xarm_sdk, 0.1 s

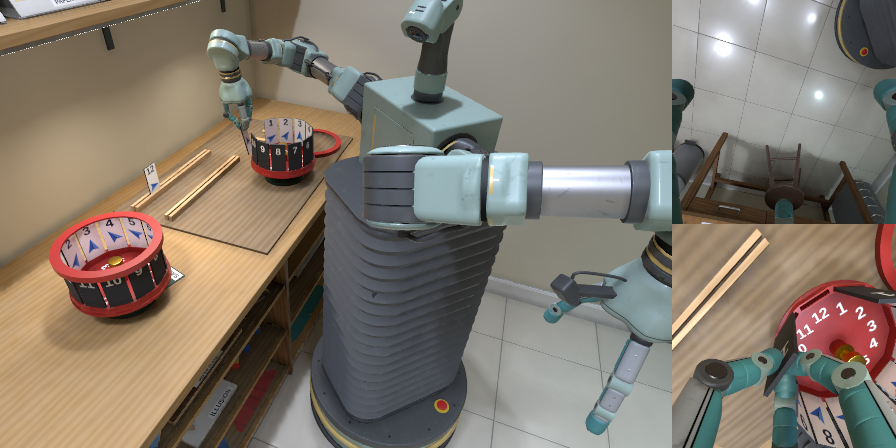R 300 -516 191, -14 -6 -99, -87 48 10, 0, tips 0 -9 147, 5 5 145, -7 5 145. L 165 587 339, 0 0 -100, 0 -100 0, 142, tips 0 82 147, 71 -41 147, -71 -41 147. Base. Camera 587 713 759, -36 -71 -61, -90 43 3
right.set_servo_cartesian([300.3, -515.9, 190.7, 174.3, -7.0, -118.0])
right.set_gripper_position(2)
right.move_thumb(0.0, -9.3, 146.7)
right.move_index(5.1, 4.9, 145.2)
right.move_middle(-6.6, 4.9, 145.0)
left.set_servo_cartesian([164.6, 587.0, 339.4, 180.0, 0.2, -0.1])
left.set_gripper_position(850)
left.move_thumb(0.0, 82.0, 146.6)
left.move_index(71.1, -41.0, 146.5)
left.move_middle(-71.1, -41.0, 146.5)
base.move(0.0, 0.0, 0.0)

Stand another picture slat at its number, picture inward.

right.set_servo_cartesian([298.0, -515.4, 189.1, 176.8, -7.6, -117.3])
right.set_gripper_position(23)
right.move_thumb(0.0, 8.6, 136.2)
right.move_index(-6.9, -9.7, 135.0)
right.move_middle(5.6, -8.7, 134.9)
left.set_servo_cartesian([164.4, 587.0, 339.4, 180.0, 0.1, -0.1])
base.move(0.2, 0.0, 0.0)
